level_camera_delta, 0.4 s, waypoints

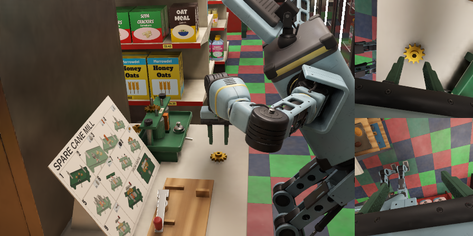R 272 442 1766, 0 100 0, 18 0 98, 110. L 98 670 1187, 0 100 0, -99 0 17, 41. Base. Camera 741, -3 44 90, 100 7 0

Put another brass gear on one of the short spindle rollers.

R500500500 L499542501501541500500 B500500500
